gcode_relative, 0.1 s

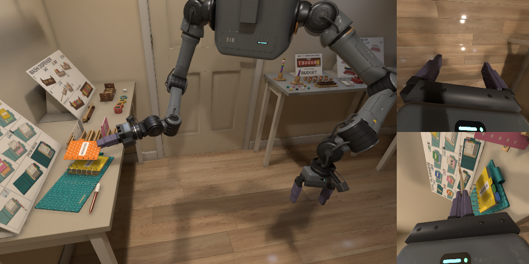R 589 -393 867, 75 -65 -13, -31 -17 -94, 2. L 413 355 746, 15 -5 -99, 42 -90 11, 94. Base. Camera 1033 215 1361, -76 -35 -55, -42 91 1

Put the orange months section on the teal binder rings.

T1 G91 G1 X1.0 Y1.8 Z-6.1 A1.7 B-0.4 C-2.1 S0.0
